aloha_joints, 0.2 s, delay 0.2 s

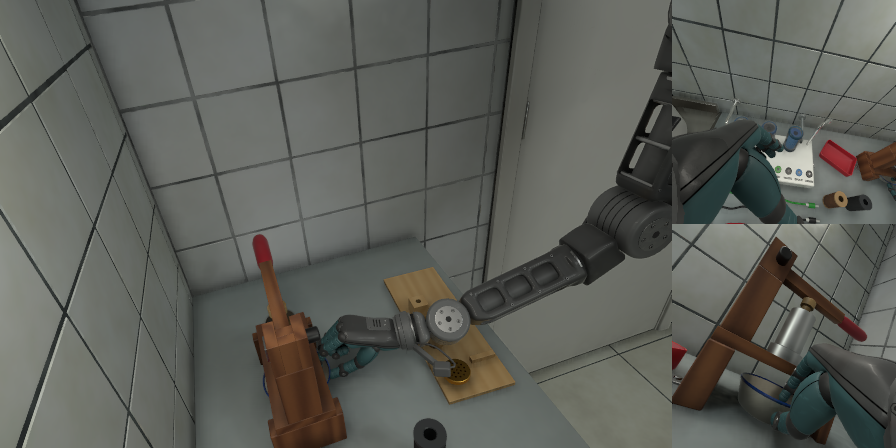R joints 6 -3 3 70 55 13 -48, 650 -272 33, 72 -8 -69, 65 -28 71, 6, tips 15 32 124, 15 62 125, 6 44 74, -10 41 66. L joints 34 50 -13 114 69 -91 71, 526 249 382, -10 -67 -74, -88 -29 38, 96, tips 15 12 123, 21 -106 124, 4 -106 125, -13 -107 122. Torso joints 533. Base. Camera 713 205 648, -19 -81 -55, -95 29 -10
[0.588, 0.874, -0.227, 1.981, 1.212, -1.580, 1.239, 1.00, 0.015, 0.012, 0.123, 0.021, -0.106, 0.124, 0.004, -0.106, 0.125, -0.013, -0.107, 0.122, 0.110, -0.057, 0.059, 1.213, 0.952, 0.234, -0.833, 0.06, 0.015, 0.032, 0.124, 0.015, 0.062, 0.125, 0.006, 0.044, 0.074, -0.010, 0.041, 0.066, 0.533, 0.000, 0.000, 0.000]

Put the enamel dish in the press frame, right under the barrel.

[0.588, 0.875, -0.227, 1.981, 1.212, -1.581, 1.240, 1.00, 0.015, 0.012, 0.123, 0.021, -0.106, 0.124, 0.004, -0.106, 0.125, -0.013, -0.107, 0.122, 0.096, 0.085, -0.078, 1.219, 0.913, 0.234, -0.747, 0.06, 0.015, 0.031, 0.124, 0.015, 0.062, 0.125, 0.006, 0.044, 0.074, -0.010, 0.041, 0.066, 0.533, 0.000, 0.000, 0.000]
